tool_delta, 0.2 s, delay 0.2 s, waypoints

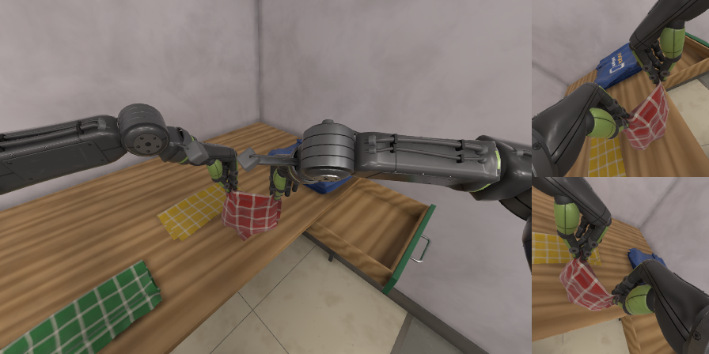R 24 309 358, -13 98 12, -16 -14 98, 0, tips 14 42 124, 22 52 126, 4 52 124, -13 47 122, -28 49 109. L -86 307 386, 16 99 5, -62 14 -77, 0, tips 15 -39 125, 22 -51 126, 4 -48 126, -13 -47 121, -27 -49 109. Base. Head 0 36. Camera 1295, 0 59 81, 100 0 0

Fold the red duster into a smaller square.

R495498493501502489501t507540476i497473487m501492496r500501500l500501500 L510508493501498488500t506458476i496527486m501513492l500500500 B500500500 E500501
